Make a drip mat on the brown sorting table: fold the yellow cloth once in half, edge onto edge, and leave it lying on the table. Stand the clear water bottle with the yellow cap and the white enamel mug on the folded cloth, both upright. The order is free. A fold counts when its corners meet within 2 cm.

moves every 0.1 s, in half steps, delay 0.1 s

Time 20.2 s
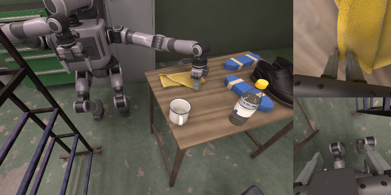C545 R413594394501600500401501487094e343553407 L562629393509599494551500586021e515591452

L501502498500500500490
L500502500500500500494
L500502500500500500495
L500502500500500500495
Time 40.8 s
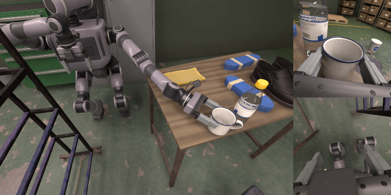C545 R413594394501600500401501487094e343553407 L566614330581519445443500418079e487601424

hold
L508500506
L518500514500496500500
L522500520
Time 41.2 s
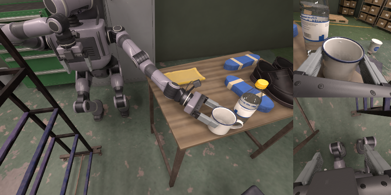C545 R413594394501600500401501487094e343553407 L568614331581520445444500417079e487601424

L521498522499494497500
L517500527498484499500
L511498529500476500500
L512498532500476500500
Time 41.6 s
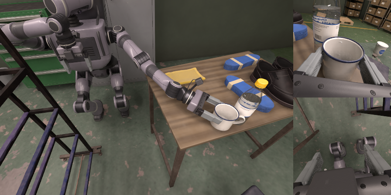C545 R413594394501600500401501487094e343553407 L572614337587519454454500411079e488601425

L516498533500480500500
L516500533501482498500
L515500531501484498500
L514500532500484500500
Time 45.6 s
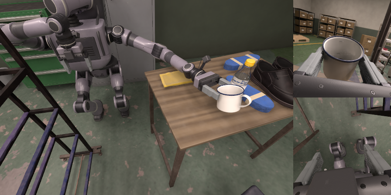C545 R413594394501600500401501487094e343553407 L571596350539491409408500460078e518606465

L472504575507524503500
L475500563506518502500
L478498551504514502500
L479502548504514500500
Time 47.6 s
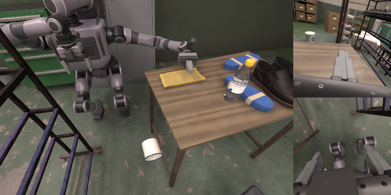C545 R413594394501600500401501487094e343553407 L549601391495508400400499505000e516614507

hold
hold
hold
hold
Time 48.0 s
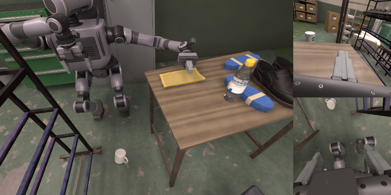C545 R413594394501600500401501487094e343553407 L549602391495508400400499505000e516614507

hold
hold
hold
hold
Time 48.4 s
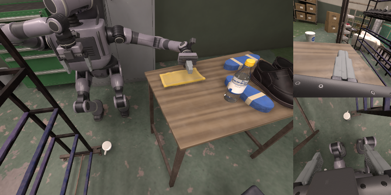C545 R413594394501600500401501487094e343553407 L549602391495508400400499505000e516614507

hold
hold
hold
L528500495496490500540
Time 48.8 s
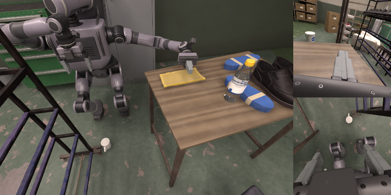C545 R413594394501600500401501487094e343553407 L549602391495508400400499505000e516614507

L559500489491480500540
L574498486489476500540
L575494487487474499540
L575490489490472498540
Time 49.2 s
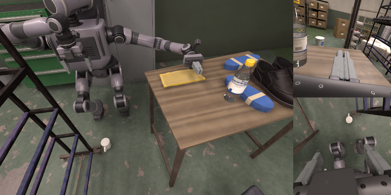C545 R413594394501600500401501487094e343553407 L564601389512500401401499488034e517615501

L577488488492472499540
L575482489493472497540
L573482492493472497522
L568482494494474498500
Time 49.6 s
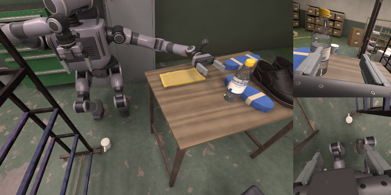C545 R413594394501600500401501487094e343553407 L579598387530494405405500470094e518614496

L556484496496478498500
L531490498498488499500
L511496500498496499500
hold
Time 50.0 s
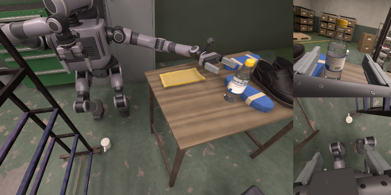C545 R413594394501600500401501487094e343553407 L588595386542491409409500458094e519611490

hold
L504504486509498504500
L509506474517496507500
L513504475517494507500
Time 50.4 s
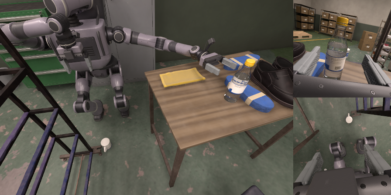C545 R413594394501600500401501487094e343553407 L589596384543496410410500457094e520608490

L511508479514494508500
L512508488512494507500
L512508492511496505500
L511508490511498505500
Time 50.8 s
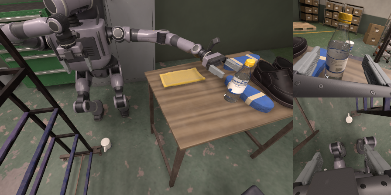C545 R413594394501600500401501487094e343553407 L592596380547507412412500453094e523595487

L512510481512496507500
L523510466512494507500
L529512454511496505500
L527514453507498503500
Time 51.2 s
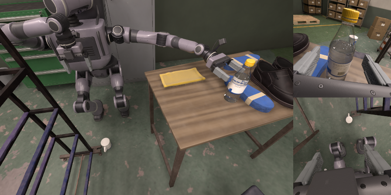C545 R413594394501600500401501487094e343553407 L597599373549518415413500450094e521597473

L524510460
L519506471500498500500
L509506480
L503504488500500500500
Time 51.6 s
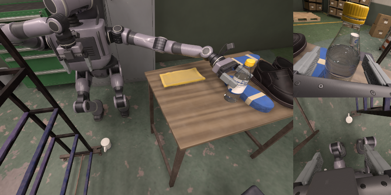C545 R413594394501600500401501487094e343553407 L601601366550519415414500449094e517596457

hold
hold
hold
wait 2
L501500503
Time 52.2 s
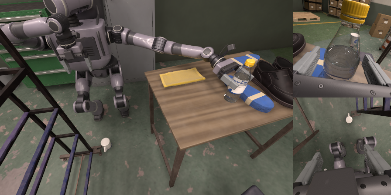C545 R413594394501600500401501487094e343553407 L601601366549519415414500450094e516595455

hold
L502500501
hold
hold
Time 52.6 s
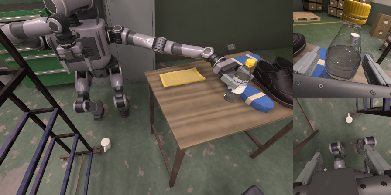C545 R413594394501600500401501487094e343553407 L601601366549519415414500450094e516595455

L500498500500500500463
hold
hold
hold
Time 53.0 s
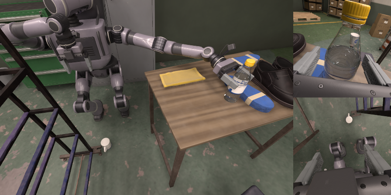C545 R413594394501600500401501487094e343553407 L601601366549519415414500450066e516595455

hold
hold
hold
L495490502
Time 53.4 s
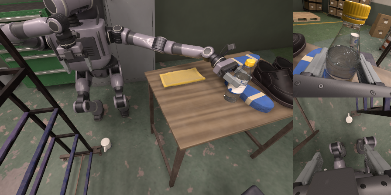C545 R413594394501600500401501487094e343553407 L601601366549519415414500450063e516595455

L489476506500502500492
L475462517498508499500
L456456527498514499500
L438462537500518500500
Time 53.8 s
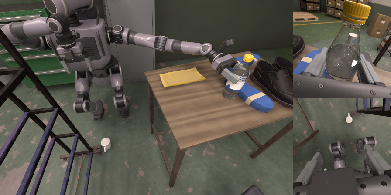C545 R413594394501600500401501487094e343553407 L596595370545519413411500454064e520596467

L427468543500518500500
L426476546498518499500
L424484544498516499500
L424488544501514498500
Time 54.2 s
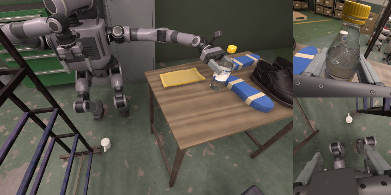C545 R413594394501600500401501487094e343553407 L580590379533519408406500466063e523588490

L423490547501514498500
L427492549500512500500
L429496548500512500500
L429498548498512499500
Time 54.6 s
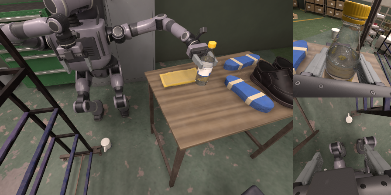C545 R413594394501600500401501487094e343553407 L565590388525520405403500474063e521577503

L429498548498512499500
L430496546500512500500
L428498545498512499500
L433500543498514499500
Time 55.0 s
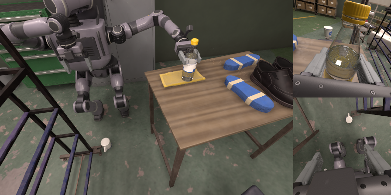C545 R413594394501600500401501487094e343553407 L547591399516519403401499484063e514575520

L439500541499514497500
L445502537499512497500
L452506529498510499500
L466512522500508500500e486532527
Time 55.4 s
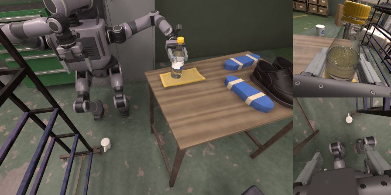C545 R413594394501600500401501487094e343553407 L536592407508519402400500492063e510578528

L478514515500506500500
L490516509
L497518503
L500516500
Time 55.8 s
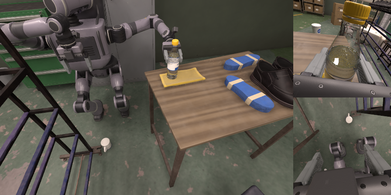C545 R413594394501600500401501487094e343552407 L531597409504519402400500496063e508584532

L500512500
L500506500
L500504500
hold
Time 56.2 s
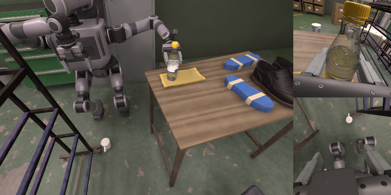C545 R413594394501600500401501487094e343552407 L531599409504519402400500496062e508585532

hold
L500502500500502500526
hold
hold
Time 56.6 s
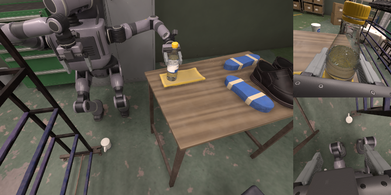C545 R413594394501600500401501487094e343552407 L531599409503519402400500497063e508586532

hold
hold
hold
hold
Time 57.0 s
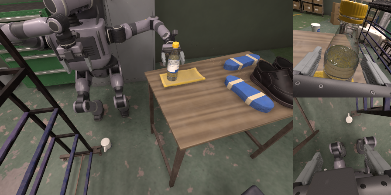C545 R413594394501600500401501487094e343552407 L531599409503519402400500497088e508586532

L500490500511500500500
L499474497524502500500e503430488
L496470494533506499500e504418476
L496474494537506501500e504426471
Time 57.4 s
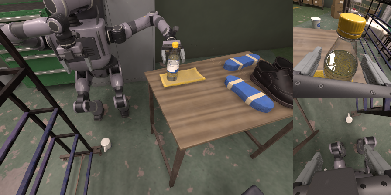C545 R413594394501600500401501487094e343553407 L531595409502534406400500498088e509574529

L497478497537504501500e504436467
L499480497535502500500
L500484500535504500500
L499488502535504500500
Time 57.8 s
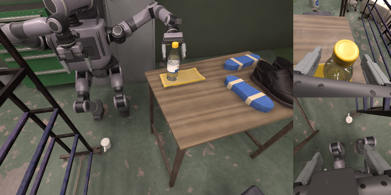C545 R413594394501600500401501487094e343553407 L531591408500556417400500501088e509564523

L500488504535504500500
L499490506536504498500
L499490506536504498500
L499490508536504498500
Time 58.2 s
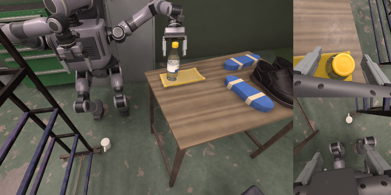C545 R413594394501600500401501487094e343553407 L531589410498577436400500503088e511557514

L500490509536504498500
L500488509536504498500
L500488511536504498500
L500486511537506496500
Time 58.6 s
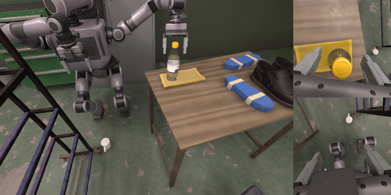C545 R413594394501600500401501487094e343553407 L531586412497593463400500507088e510547500

L500482509535506495500
L500480509535506495500
L500478509535506495500
L501478507534506497500
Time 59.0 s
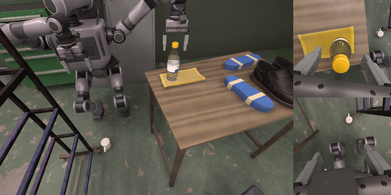C545 R413594394501600500401501487094e343553407 L531581414499599490401500511088e505539485

L501484503522504499500
hold
hold
hold
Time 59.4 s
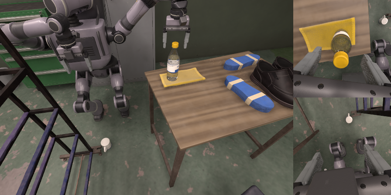C545 R413594394501600500401501487094e343553407 L531579414500600500401500513088e503537479

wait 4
L498500499500500500493
hold
L500500500
hold
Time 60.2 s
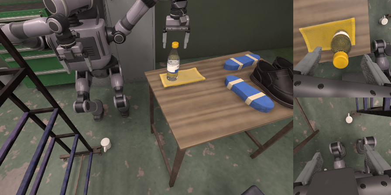C545 R413594394501600500401501487094e343553407 L531579414500600500401500513088e503537479

hold
L500500500500500500493
hold
L500500500500500500493
